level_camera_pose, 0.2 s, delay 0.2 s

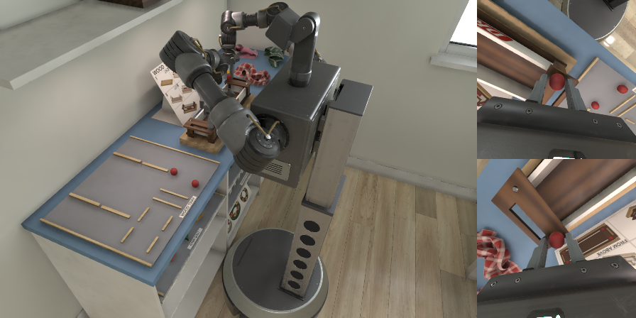R -29 807 1555, 0 100 0, -73 0 -68, 36. L -92 808 1130, 0 100 0, -6 0 -100, 36. Base. Camera 948, 2 67 74, 100 -3 0
R493702639500600500427500432036 L477702533500600500494500400036 B500500500

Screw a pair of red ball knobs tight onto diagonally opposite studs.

R493702638500600500507500400036 L477702532500600500573500432036
